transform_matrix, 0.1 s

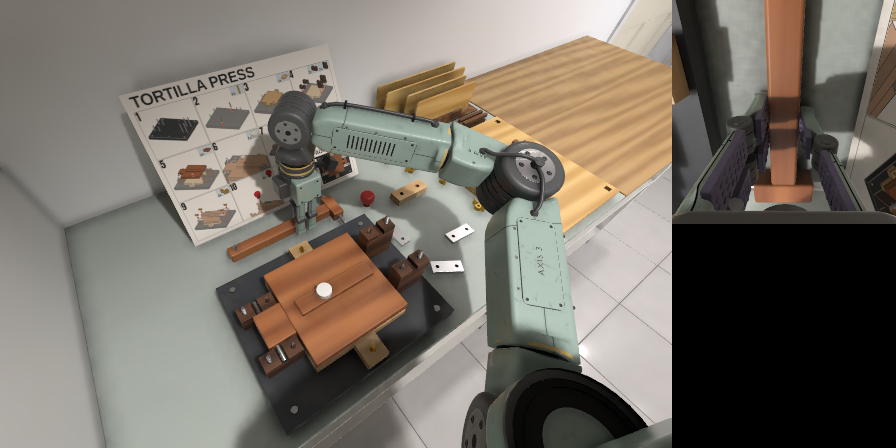R 714 155 901, 0 0 -100, 95 32 0, 23. Base. Camera 261 218 1444, 60 -19 -78, -26 -96 3
matrix: -0.318 0.948 0.000 0.714 0.948 0.318 -0.001 0.155 -0.001 0.000 -1.000 0.901; gripper: 0.023
base: 0.000 0.000 0.000

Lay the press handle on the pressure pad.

matrix: -0.318 0.948 0.000 0.714 0.948 0.318 0.000 0.155 0.000 -0.001 -1.000 0.910; gripper: 0.001
